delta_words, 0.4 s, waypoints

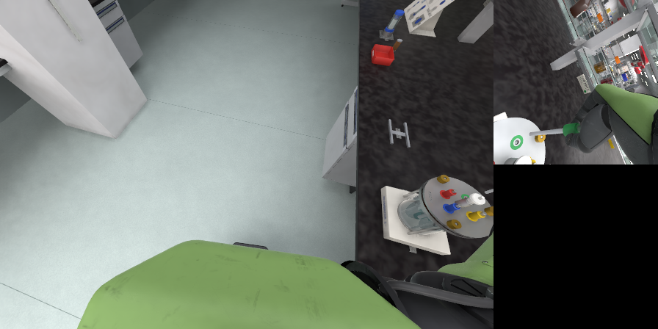R 724 396 196, 5 91 -42, 100 -2 8, 7, tips 16 31 124, 16 59 126, 6 45 62, -10 43 56. Base. Camera 1589, 0 87 49, 100 0 0

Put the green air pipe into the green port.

R left 11 down 2 near 3 cw 2 close 7t502518495i503482493m500500500r500500500 B500500500
